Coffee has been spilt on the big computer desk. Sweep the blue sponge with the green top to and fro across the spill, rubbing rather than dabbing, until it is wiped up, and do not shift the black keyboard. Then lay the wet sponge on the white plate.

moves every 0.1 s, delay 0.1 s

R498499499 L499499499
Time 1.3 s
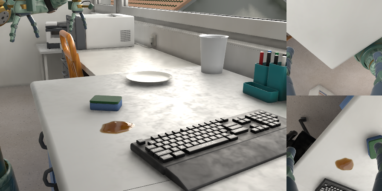C517 R417527477500600500539500592083t500451596i500549597e379493428 L437530564499600500461500408083t500550596i500451597e398507609

L500501493500499498500
R499499500 L503505484499498496500
L507509474499497493500
L510513464498497491500e517486487
L512515459498496489500e521486483
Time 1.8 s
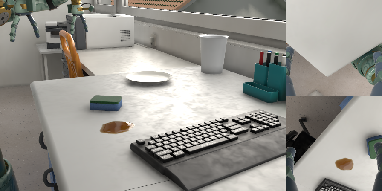C517 R417527478500600500539500592083t500450596i500549597e379493428 L440533556507600499465502407083t500550596i500451597e400504607

L512517457497496488500
L512518457497495488500
L512519457497495489500
L512521458497496489500
L512522459497496488500
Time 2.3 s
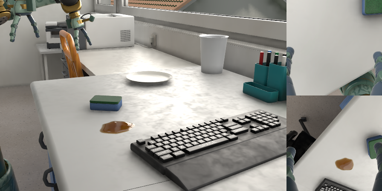C517 R417527477500600500539500592083t500450596i500549597e379493428 L449545531529596496474504404083t500550596i500451597e415496592

L510522464497496489500
L508520469496497491500e520509471
L507519472497497492500e519526477
Re501502500 L507519474497497492500e517548482
L507520476497497492500e512559484
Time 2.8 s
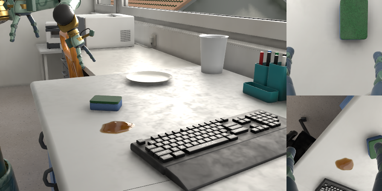C517 R417527477500600500539500592083t500450596i500549597e379493428 L454555515544590494480503402083t500550596i500451597e424500580

L507521479497497492500e506557484
L506522479497497493500e503548480
L505522480497497493500e500542480
L503516486498498495500e498530486
L500506494e499512493
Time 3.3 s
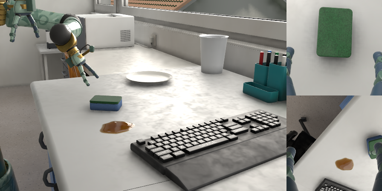C517 R417527477500600500539500592083t500450596i500549597e379494428 L458567504556582492486500401083t500550596i500451597e426530570

hold
hold
hold
hold
hold
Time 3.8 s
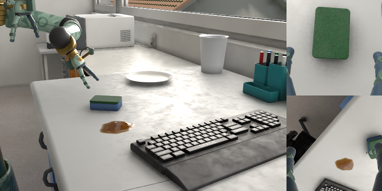C517 R417527477500600500539500592083t500450596i500549597e379494428 L458567503556582492485500401083t500550596i500451597e427530570

L498498500
hold
hold
L506510500500501499500e497512498
L513521500e494522496
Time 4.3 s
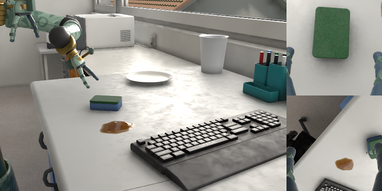C517 R417527477500600500539500592083t500450596i500549597e379494428 L458567503556582491485500401083t500550596i500451597e427530570

L515529501e492527494
L513531500e491527493
L509527500e491524493
L505520499500500499500e492518493
L502510500e495510495
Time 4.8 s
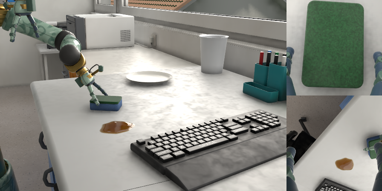C517 R417527477500600500539500592083t500450596i500549597e379494428 L465583503557582491485500401083t500550596i500451597e421544567

L500503500
hold
hold
Lt500496500i500505500
Lt500495500
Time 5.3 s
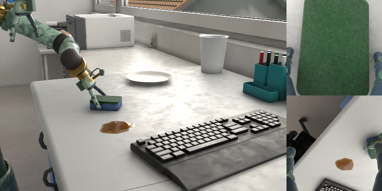C517 R417527477500600500539500592083t500450596i500549597e379494428 L466584503557582491485500401083t500550596i500451597e421545567

Lt500495500i500505500
Lt500496500i500504500
Lt500496500i500504500
Li500504500
Lt500497500i500504500
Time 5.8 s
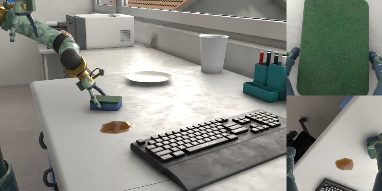C517 R417527477500600500539500592083t500450596i500549597e379494428 L466584503557582491485500401072t500542597i500459597e421545567

Lt500497500i500504500
Li500504500
Li500504500
Lt500503500i500504500
Li500504500
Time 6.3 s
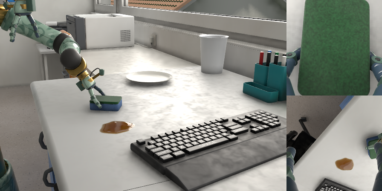C517 R417527477500600500539500592083t500450596i500549597e379494428 L466584503557582491485500401064t500539597i500464597e421545567

Li500505500
Li500505500
Lt500496500i500502500
Lt500480500i500522497
Lt500466495i500540486
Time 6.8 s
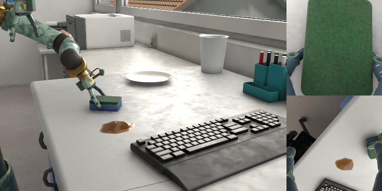C517 R417527477500600500539500592083t500450596i500549597e379494428 L466584503557582491485500401061t500539597i500467597e421545567

Lt500460489i500550473
L499497499t500462490i500550473
L499488493500501500500t500462487i500549470e501503493
L499478486500503500500i500546472e503502487
L500474473501508501500t500464487
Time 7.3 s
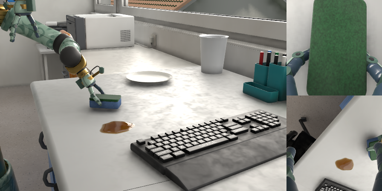C517 R417527477500600500539500592083t500450596i500549597e379494428 L466581501557582491484500401045t500531596i500476596e421546566

L501475461501512501500t500466488i500541474
L501483453500513501500
L500492449500514501500
L500498447500514500500t500471489i500537476
L501500447500514500500e500491454
